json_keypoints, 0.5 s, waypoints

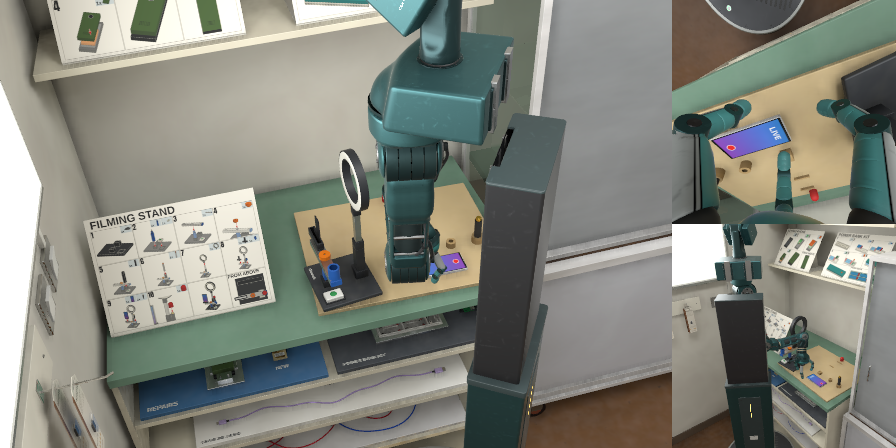R 167 -328 71, 11 -11 -99, 95 -27 13, 87, tips 0 -52 153, 45 26 153, -45 26 153. Base. Camera -242 1002 1375, 33 -70 -64, -93 -37 -7
{"arm": {"points": [154.0, -314.9, 189.3, 115.9, -313.4, 63.5, 218.2, -341.9, 77.8], "thumb": [0.0, -51.7, 152.8], "index": [44.8, 25.9, 152.7], "middle": [-45.2, 26.1, 152.9]}, "base": [0.0, 0.0, 0.000]}

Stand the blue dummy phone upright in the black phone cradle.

{"arm": {"points": [194.4, -366.3, 180.8, 146.1, -343.0, 60.7, 242.9, -390.4, 60.9], "thumb": [0.0, -52.0, 152.9], "index": [45.5, 26.2, 152.6], "middle": [-45.5, 26.2, 152.9]}, "base": [-0.2, 0.0, 0.000]}
